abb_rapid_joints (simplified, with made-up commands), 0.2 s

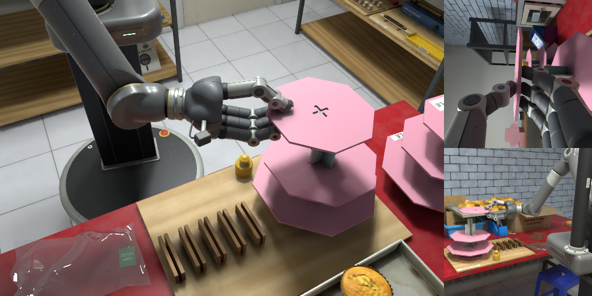R joints 20 45 33 117 83 70 -4, 604 333 301, 29 96 -5, -1 -5 -100, 0, tips 0 -13 175, 30 10 178, 0 10 178, -30 9 179. Torso joints 749. Camera 1103 87 789, -65 18 -74, 26 97 0
MoveAbsJ [19.5,44.9,32.6,117.1,83.1,69.6,-3.9], v10, fine, tool0;
g_MoveTo 0.0;
Set_thumb [0.0,-12.8,175.5];
Set_index [30.3,10.1,178.2];
Set_middle [0.0,9.9,177.8];
Set_ring [-30.3,9.2,178.6];
Set_torso [749.5];

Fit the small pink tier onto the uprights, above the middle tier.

MoveAbsJ [16.9,49.6,33.4,116.5,86.7,69.6,-9.3], v200, fine, tool0;
Set_thumb [0.0,7.1,165.3];
Set_index [30.3,-0.7,173.7];
Set_middle [0.0,0.9,173.8];
Set_ring [-30.3,-3.1,173.7];
